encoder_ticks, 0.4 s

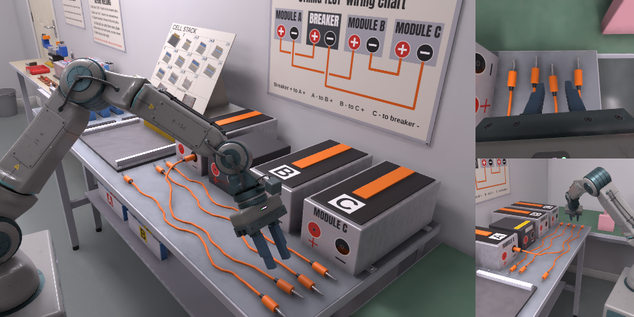R joints -14 40 -55 95 11 34 41, 579 -329 923, 15 -56 -82, -96 -27 0, 34. Torso joints 402. Camera 210 -850 1451, 42 80 -43, 88 -47 0
1883,2502,1421,3130,2171,2435,2511,34,402

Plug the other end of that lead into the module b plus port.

1909,2517,1446,3131,2181,2406,2496,34,402
